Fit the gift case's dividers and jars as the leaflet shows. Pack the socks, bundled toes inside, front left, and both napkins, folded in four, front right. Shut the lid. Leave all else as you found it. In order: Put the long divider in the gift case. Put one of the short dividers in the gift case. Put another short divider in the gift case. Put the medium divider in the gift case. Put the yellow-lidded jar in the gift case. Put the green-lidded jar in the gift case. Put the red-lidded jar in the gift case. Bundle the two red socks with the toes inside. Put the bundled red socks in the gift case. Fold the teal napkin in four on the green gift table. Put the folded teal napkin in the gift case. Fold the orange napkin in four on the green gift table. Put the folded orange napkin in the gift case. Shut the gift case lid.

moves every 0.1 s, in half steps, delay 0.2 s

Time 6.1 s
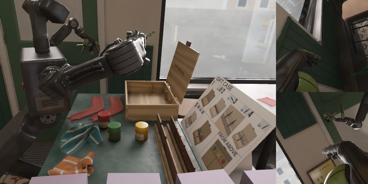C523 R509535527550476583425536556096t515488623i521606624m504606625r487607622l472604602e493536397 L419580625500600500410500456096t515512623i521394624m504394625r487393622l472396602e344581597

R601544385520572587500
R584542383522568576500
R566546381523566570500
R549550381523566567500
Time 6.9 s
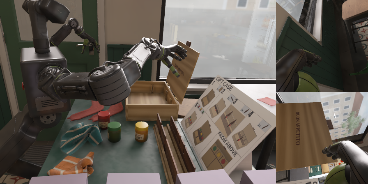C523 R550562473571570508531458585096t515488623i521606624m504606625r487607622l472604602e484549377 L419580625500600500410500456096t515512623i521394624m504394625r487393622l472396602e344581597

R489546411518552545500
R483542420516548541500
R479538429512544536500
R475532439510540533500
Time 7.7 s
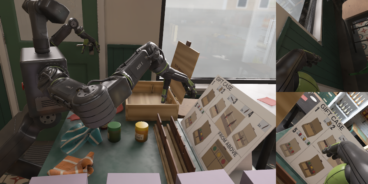C523 R542582437515599497595486527096t515488623i521606624m504606625r487607622l472604602e476559367 L419580625500600500410500456096t515512623i521394624m504394625r487393622l472396602e344581597

R486512477501516513500
R491508485502512508500
R495502492
hold
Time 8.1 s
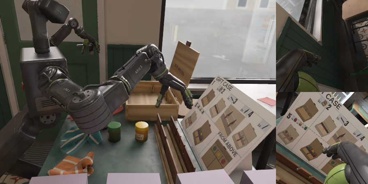C523 R538586430502600499599498510096t515488623i521606624m504606625r487607622l472604602e474561365 L419580625500600500410500456096t515512623i521394624m504394625r487393622l472396602e344581597

R500498500499500502500
R500500500
R500500500500500500500
Rt500505501i500495501m500494500r500494500l500496502
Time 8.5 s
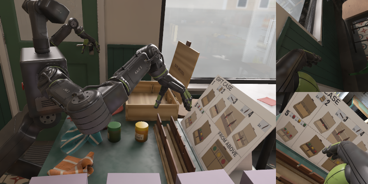C523 R537586429500600500600500508096t515488623i521606624m504606625r487607622l472604602e474561365 L419580625500600500410500456096t515512623i521394624m504394625r487393622l472396602e344581597

R503502499t500512501i500488501m500488500r500488500l500491505
R507506500t500512501i500486501m500488500r500488500
R509512501t500512500i500489500m500488500r500488500l501494503
R512516503t500512500i500489500m500488500r500488500l501491503
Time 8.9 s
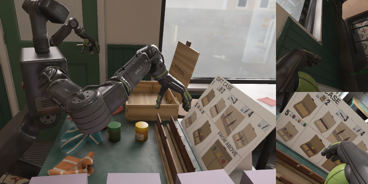C523 R537587430500600500600500508085t515497624i521596626m504597625r488597622l472598606e474561365 L419580625500600500410500456096t515512623i521394624m504394625r487393622l472396602e344581597

R515520503t500512500i500489500m500488500r500488500l501490502
R515524503t500512500i500489500m500488500r500488500l500488501
R517524504t500511500i500489500m500488500r500489500l500488500
R517522504t500508500i500495500m500495500r500495500l500495500
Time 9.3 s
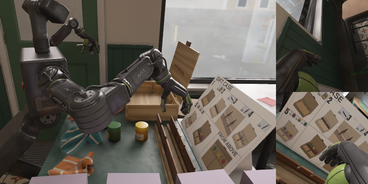C523 R540591430500600500600500508055t515511624i521581626m504582625r488582622l473586609e475562365 L419580625500600500410500456096t515512623i521394624m504394625r487393622l472396602e344581597

R517522504t500502500i500496500m500496500r500496500l500495500
R515524503t500498500m500499500r500498500
R513526502t500504499i500495499m500497499
R513524502t500502500i500500499m500499500
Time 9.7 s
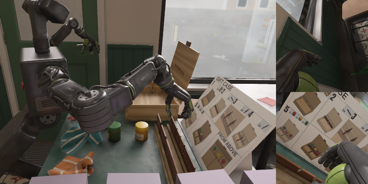C523 R544596431500600500600500508039t515520625i521573626m504573625r488574622l473576609e476562366 L419580625500600500410500456096t515512623i521394624m504394625r487393622l472396602e344581597

R511524502t500505500i500498500m500498500
R508524503t500499500i500502500m500501500
R504528501t500499500m500501500
R503528499
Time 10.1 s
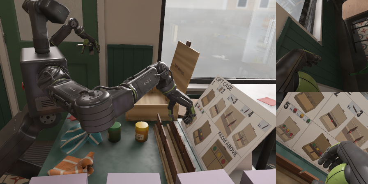C523 R546602432500600500600500508033t515523624i521571625m504571625r488573622l473575609e477562367 L419580625500600500410500456096t515512623i521394624m504394625r487393622l472396602e344581597

R501526498
R501522498
R501516498
R502510501
